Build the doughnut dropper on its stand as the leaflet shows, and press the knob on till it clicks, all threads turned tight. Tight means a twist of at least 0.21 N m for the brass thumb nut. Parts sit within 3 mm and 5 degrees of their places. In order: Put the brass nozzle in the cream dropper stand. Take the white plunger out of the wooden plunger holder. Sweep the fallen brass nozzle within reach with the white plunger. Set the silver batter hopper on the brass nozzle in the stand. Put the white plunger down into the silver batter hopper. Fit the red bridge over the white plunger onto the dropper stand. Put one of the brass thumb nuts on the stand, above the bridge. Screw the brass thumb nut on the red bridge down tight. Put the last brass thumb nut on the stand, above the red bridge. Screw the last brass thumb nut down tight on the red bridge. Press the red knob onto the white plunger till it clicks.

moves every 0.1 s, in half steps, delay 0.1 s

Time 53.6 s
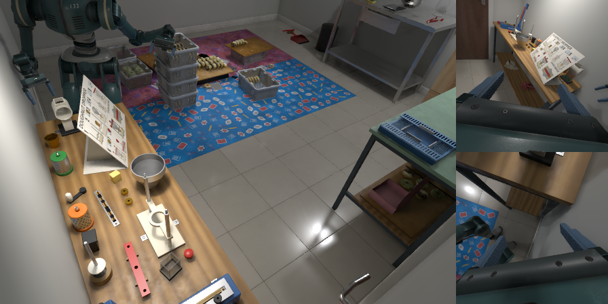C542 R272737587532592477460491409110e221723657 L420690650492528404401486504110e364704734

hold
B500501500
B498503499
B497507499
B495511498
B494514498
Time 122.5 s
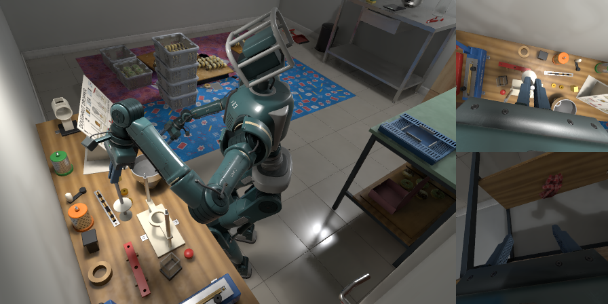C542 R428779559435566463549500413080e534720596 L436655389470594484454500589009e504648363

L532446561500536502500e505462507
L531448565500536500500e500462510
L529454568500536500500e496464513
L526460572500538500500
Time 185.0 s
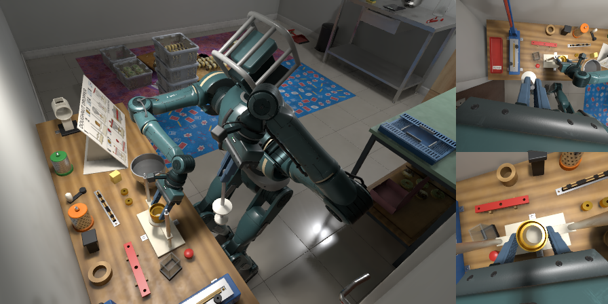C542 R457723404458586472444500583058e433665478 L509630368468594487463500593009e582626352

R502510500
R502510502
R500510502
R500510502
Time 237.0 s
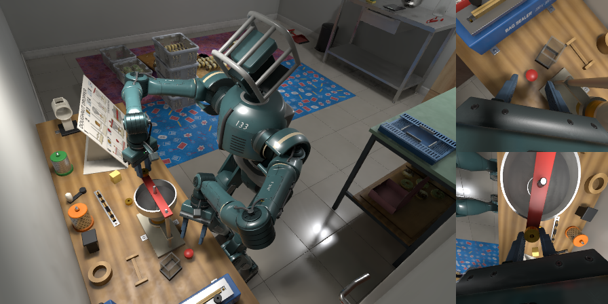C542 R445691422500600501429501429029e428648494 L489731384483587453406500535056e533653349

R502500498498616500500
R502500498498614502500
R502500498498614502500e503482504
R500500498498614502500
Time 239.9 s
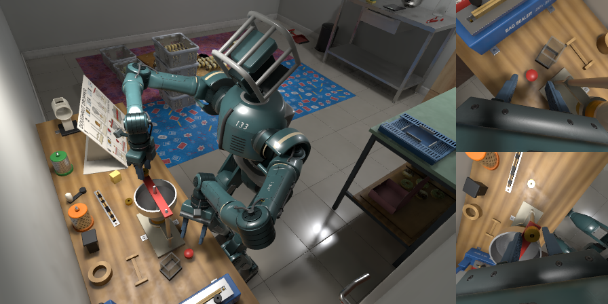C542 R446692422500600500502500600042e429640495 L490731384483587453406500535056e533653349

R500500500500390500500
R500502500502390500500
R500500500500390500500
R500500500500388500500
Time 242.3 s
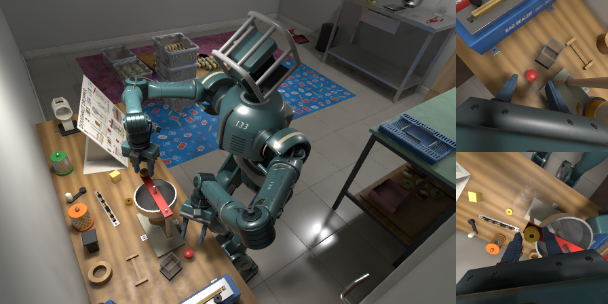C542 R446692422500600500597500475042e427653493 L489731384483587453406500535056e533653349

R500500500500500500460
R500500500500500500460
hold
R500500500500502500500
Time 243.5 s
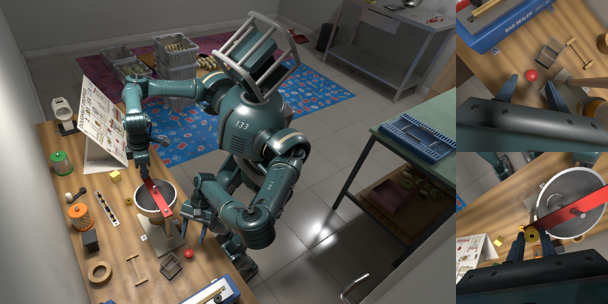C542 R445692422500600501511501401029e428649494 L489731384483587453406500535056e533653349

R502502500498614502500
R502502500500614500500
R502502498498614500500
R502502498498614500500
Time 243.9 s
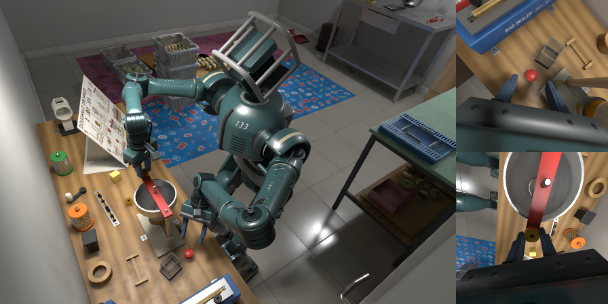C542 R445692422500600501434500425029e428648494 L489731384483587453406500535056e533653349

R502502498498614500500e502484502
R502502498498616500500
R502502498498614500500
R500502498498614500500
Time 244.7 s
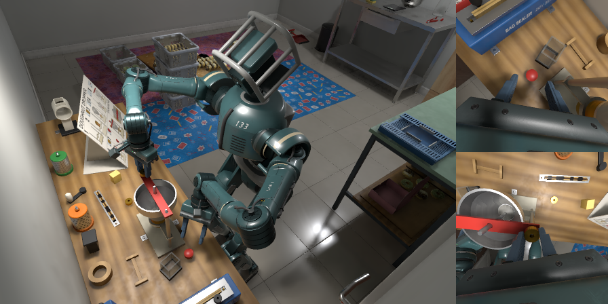C542 R446692422500600500432500573029e428643495 L490731384483587453406500535056e533653349

R500502498500616500500e504482501
R500502498500614500500
R500502498500614500500
R500502498500612502500
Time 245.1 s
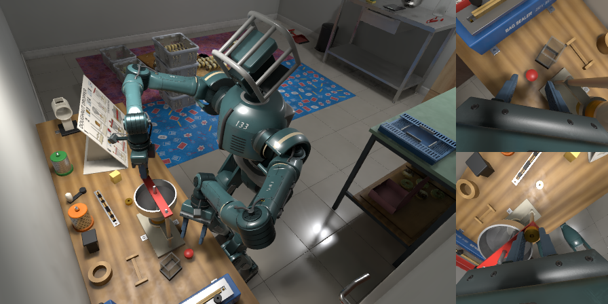C542 R446692422500600501509499600029e429640496 L490731384483587453406500535056e533653349

R500502498500598502500
R500500500500576500500
R500500500498544500500
R500500500498518500500
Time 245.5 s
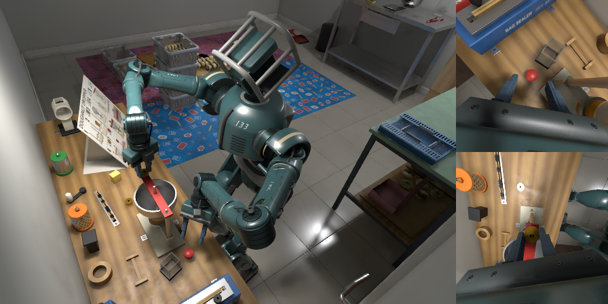C542 R446692422500600501564499577029e430638496 L490731384483587453406500535056e533653349

hold
hold
R500500500500500500513
hold
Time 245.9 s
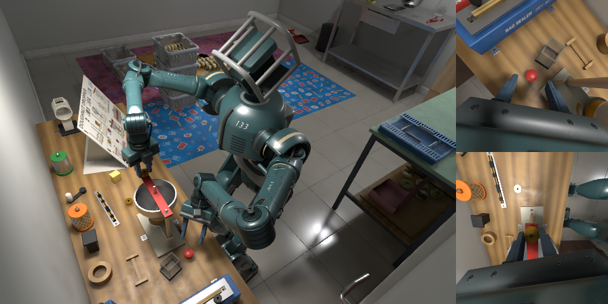C542 R446692422500600501570500572029e430637496 L489731384483587453406500535056e533653349

hold
hold
R500500500498486500500
R500500500500446500500
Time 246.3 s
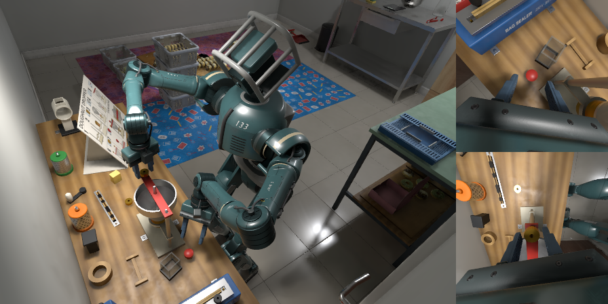C542 R446692422500600501569500572042e430638496 L490731384483587453406500535056e533653349

R500500500500410500500
R500502498500392500500
R500500500500388500500e498510498
R500500500500390500500
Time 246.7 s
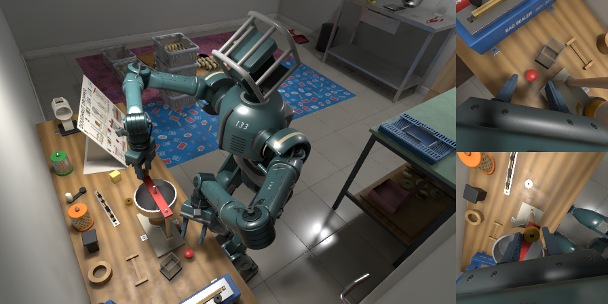C542 R446692422500600500512500599042e429641495 L490731384483587453406500535056e533653349

R500500500500390500500
R500500500500390500500
R500500500500390500500
R500500500500390500500
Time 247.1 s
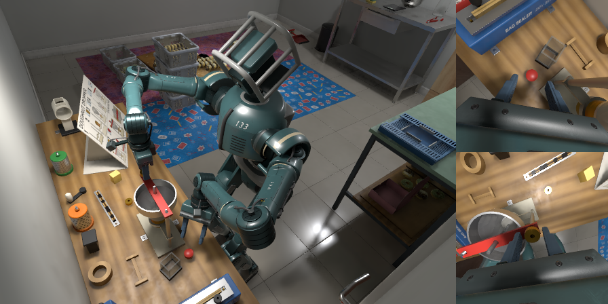C542 R446692422500600500437500578042e428643495 L489731384483587453406500535056e533653349

R500500500500388500500
R500500500500390502500
R500500500500388502500
R500500500502390500500
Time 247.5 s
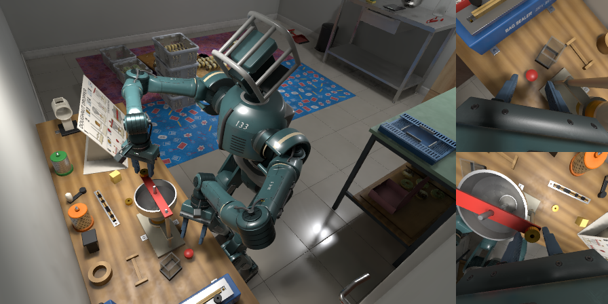C542 R446692422499600500400499508042e428646495 L489731384483587453406500535056e533653349

R500502500502390500500e500504498
R500500500500390500500
R500498500500392500500
R500500500500392500500
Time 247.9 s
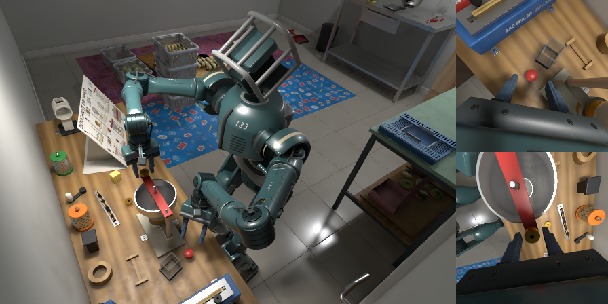C542 R446692422499600500426500433042e428648494 L490731384483587453406500535056e533653349

R500502500500390500500
R500500500502390500500
R500500500502390500500
R500500500500388500500
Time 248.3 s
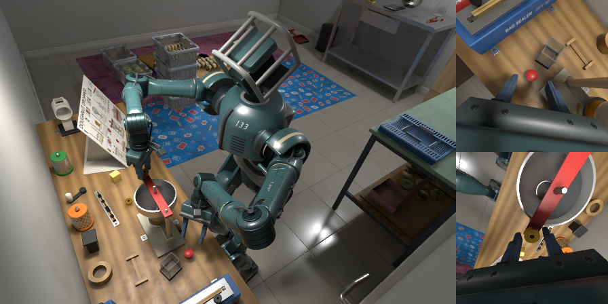C542 R446692422500600500485500401042e428650494 L490731384483587453406500535056e533653349

R500500500500390500500
R500500500500390500500
R500500500502390500500
R500500500502388500500
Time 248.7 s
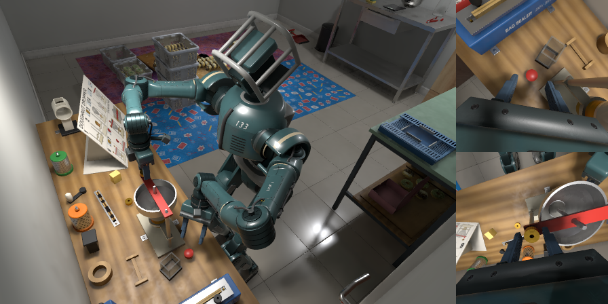C542 R446692422500600500569500428042e427652494 L490731384483587453406500535056e533653349

R500500500500402500500
R500500500500444500500
hold
R500500500500498500500
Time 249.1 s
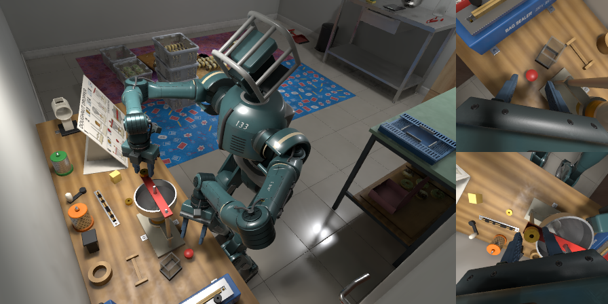C542 R446692422500600501597500475042e427653493 L489731384483587453406500535056e533653349

R500500500500500500460
R500500500500500500460
R500500500500500500463
hold
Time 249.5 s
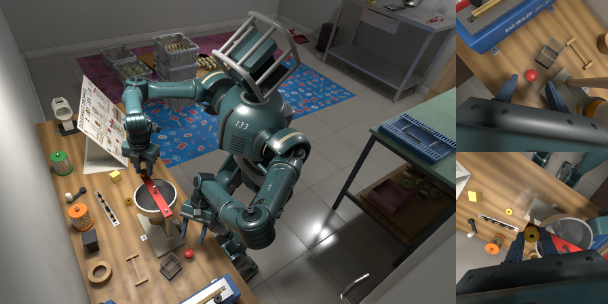C542 R446692422500600501597500475029e427653493 L489731384483587453406500535056e533653349

R500500500500514500500
R500500500500556500500
R500500500500594500500e501486504
R500500500498612500500
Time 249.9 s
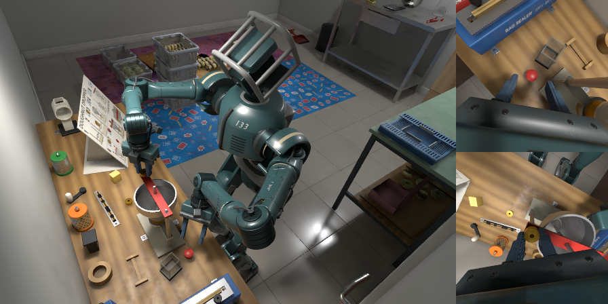C542 R446692422500600501587500451029e427652494 L489731384483587453406500535056e533653349

R500500500498614500500
R500500500500616500500
R500500500500614500500
R502500500500616500500
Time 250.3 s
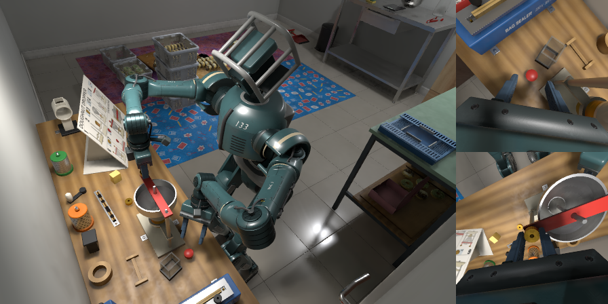C542 R445692422500600501522501403029e428650494 L490731384483587453406500535056e533653349

R502500500498616500500
R502500500498614500500
R502500500498614500500
R502500498498614500500
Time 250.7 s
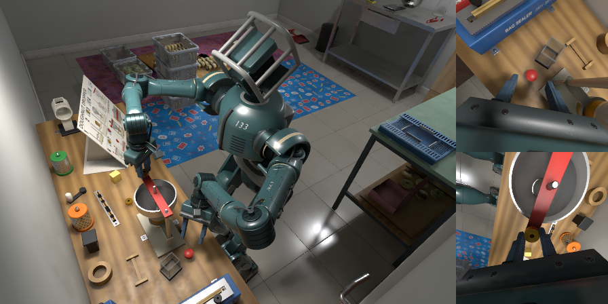C542 R445692422500600501442501418029e428649494 L489731384483587453406500535056e533653349

R502500498498614500500e501484506
R500500498498614500500
R500500498498614502500
R500500498498614502500
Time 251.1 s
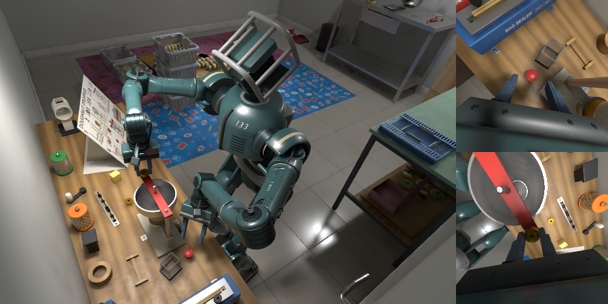C542 R446692422500600501401500487029e428646495 L490731384483587453406500535056e533653349

R500500498498616502500
R500500498498614502500
R500500498498614502500
R500500498500616502500
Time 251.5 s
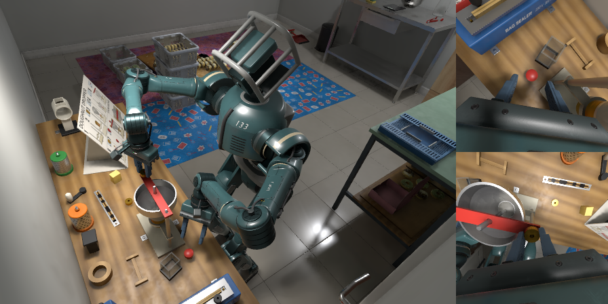C542 R446692422500600500424500565029e428644495 L489731384483587453406500535056e533653349

R500500498500616500500e504480501
R500500498500616500500
R500500498500616500500
R500500498500614500500
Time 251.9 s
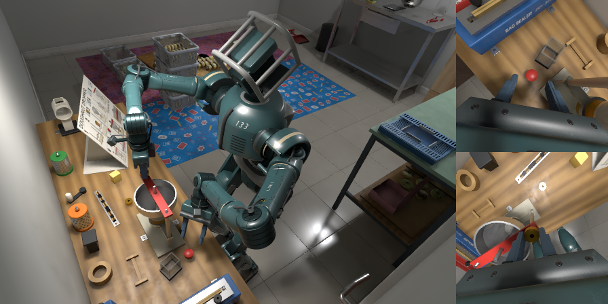C542 R446692422500600500498500600029e429640496 L490731384483587453406500535056e533653349

R500500498500608500500
R500500500500588500500
R500500500500562500500
R500500500500532500500
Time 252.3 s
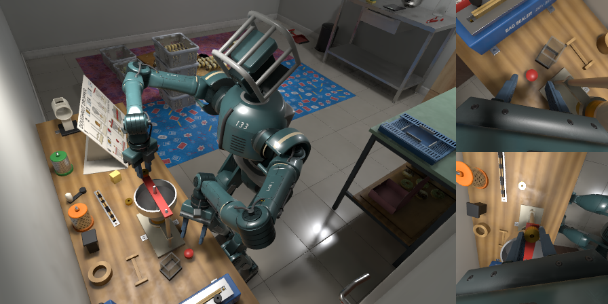C542 R446692422500600500563500577029e430638496 L490731384483587453406500535056e533653349

hold
hold
R500500500500500500513
hold
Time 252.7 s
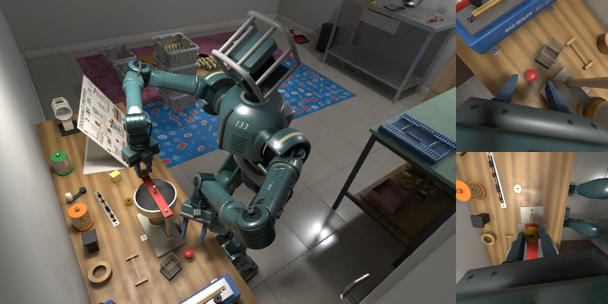C542 R446692422500600500570500571029e430638496 L490731384483587453406500535056e533653349

hold
hold
R500500500500498500500
R500500500500468500500
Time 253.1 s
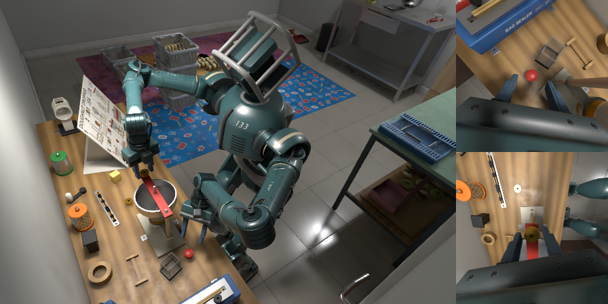C542 R446692422500600500570500571042e430638496 L490731384483587453406500535056e533653349

R500500500500424500500
R500502500500398500500
R500500500500392500500
R500500500500390502500
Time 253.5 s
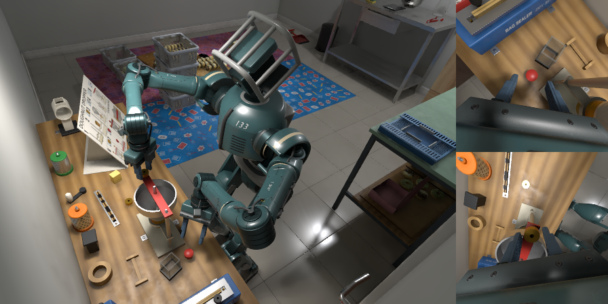C542 R446692422500600500522500598042e429641496 L489731384483587453406500535056e533653349

R500500500500390500500
R500500500500390500500
R500500500500390500500
R500500500500390500500e500506498
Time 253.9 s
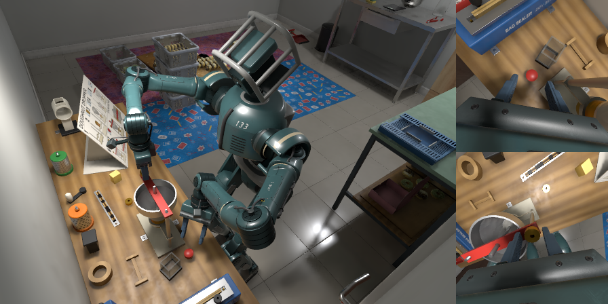C542 R446692422500600500444500583042e428644495 L489731384483587453406500535056e533653349

R500500500500390500500
R500500500500390500500
R500500500500390500500
R500500500500390502500
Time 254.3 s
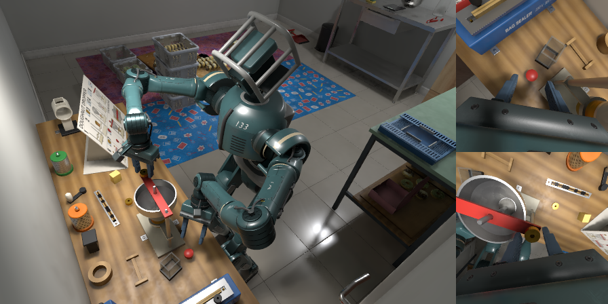C542 R446692422500600500404500527042e428645495 L490731384483587453406500535056e533654349

R500500500500388500500
R500502500502390500500
R498500500502390500500
R500500498500392500500
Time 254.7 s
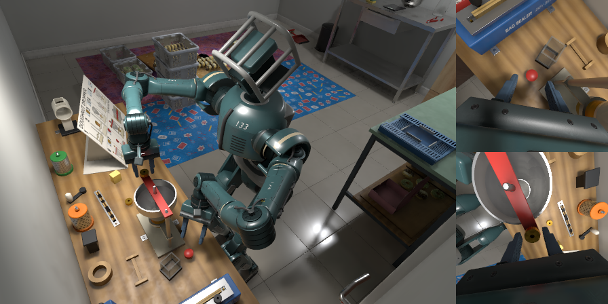C542 R446692422500600501419500441042e428648494 L489731384483587453406500535056e533653349

R500500500500390500500
R500500500500390500500
R500500500500390500500e500504498
R500500500500390500500
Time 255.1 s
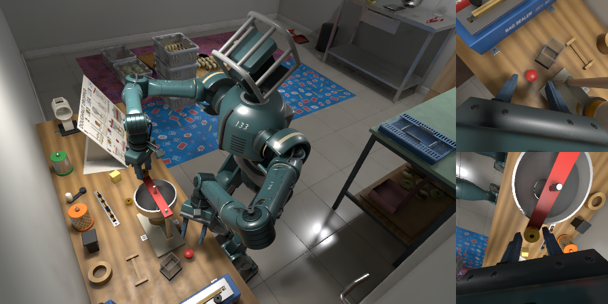C542 R445692422500600500486500401042e427650494 L490731384483587453406500535056e533653349

R500500500500390500500
R500500500502390500500
R500500500502390502500
R500500500500390500500
